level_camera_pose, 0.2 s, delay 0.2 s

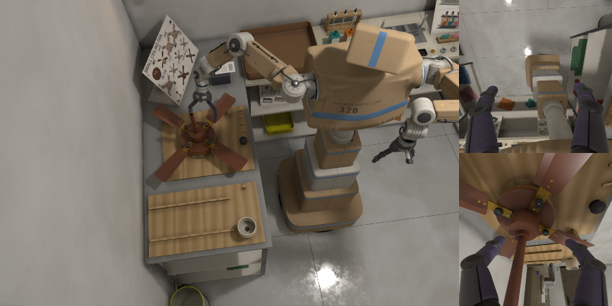R -236 1561 1006, -8 89 -44, 99 1 -16, 103, tips 0 -60 146, 0 60 146. L 573 1391 667, 0 100 0, -99 0 -11, 126, tips 0 75 146, 0 -74 147. Base. Camera 1754, -6 89 45, 100 7 0
R441890502492589456599501484103t500500500i500500500 L643848417500600500401500489126t500500500i500500500 B500500500

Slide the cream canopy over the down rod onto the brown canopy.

R466890483489592463597501474104
